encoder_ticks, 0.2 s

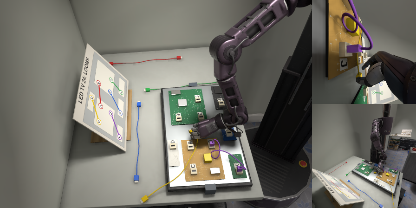R joints 66 30 -140 82 22 -80 113, 444 -322 65, -8 -63 -78, 94 -31 16, 14, tips 13 21 105, 13 58 106, 6 36 62, -9 34 56, -18 33 50. Torso joints 872. Base. Camera 1019 -71 1040, -50 -38 -78, -55 83 -6
2800,2387,456,2981,2304,1133,3332,14,13,21,105,13,58,106,6,36,62,-9,34,56,-18,33,50,872,0,0,2048

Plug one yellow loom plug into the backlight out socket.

2771,2394,481,2955,2284,1142,3318,13,13,21,105,13,58,106,6,37,63,-9,34,55,-18,33,50,872,0,0,2048
